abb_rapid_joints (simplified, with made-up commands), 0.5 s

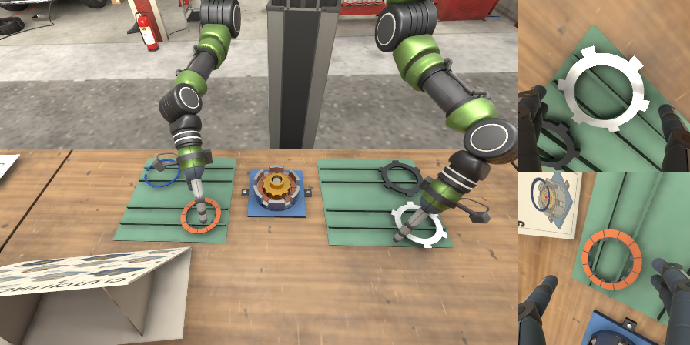R joints 0 2 84 37 -38 124, 600 -174 72, 32 3 -95, -79 -54 -29, 120, tips 0 -69 146, 12 68 147, -12 68 147. L joints 24 11 73 33 -72 106, 528 373 35, -6 7 -100, 74 -67 -9, 126, tips 0 80 143, 12 -78 144, -12 -78 144. Torso joints 818. Base. Camera 885 67 588, -60 -16 -78, -21 98 -4
T_ROB_R: MoveAbsJ [-0.1,1.9,84.5,37.3,-37.7,124.1], v10, fine, tool0;
T_ROB_R: g_MoveTo 120.1;
T_ROB_R: Set_thumb [0.0,-69.0,145.7];
T_ROB_R: Set_index [11.5,68.3,146.8];
T_ROB_R: Set_middle [-11.5,68.2,146.8];
T_ROB_L: MoveAbsJ [24.3,11.1,73.4,33.3,-71.6,106.2], v10, fine, tool0;
T_ROB_L: g_MoveTo 126.1;
T_ROB_L: Set_thumb [0.0,79.5,143.2];
T_ROB_L: Set_index [11.5,-78.4,144.3];
T_ROB_L: Set_middle [-11.5,-78.4,144.4];
Set_torso [817.9];
Set_base [0.0,0.0,0.0];

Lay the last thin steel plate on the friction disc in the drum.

T_ROB_R: g_MoveTo 119.7;
T_ROB_R: Set_thumb [0.0,-69.4,146.2];
T_ROB_R: Set_index [11.5,67.4,146.9];
T_ROB_R: Set_middle [-11.5,68.3,146.2];
T_ROB_L: MoveAbsJ [26.7,10.6,71.9,34.1,-71.3,102.9], v40, fine, tool0;
T_ROB_L: Set_thumb [0.0,79.8,143.1];
T_ROB_L: Set_index [11.5,-78.2,144.5];
T_ROB_L: Set_middle [-11.5,-78.8,144.3];
